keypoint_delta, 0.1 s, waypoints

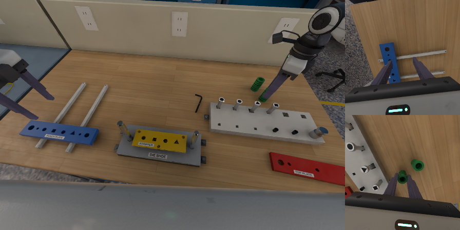R 394 400 380, 0 100 0, 62 0 79, 31. L -449 358 276, 0 100 0, 14 0 99, 73. Camera 447, 0 83 56, 100 0 0

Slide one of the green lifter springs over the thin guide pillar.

R500499500511501515488501485 L500500500501500500501500499
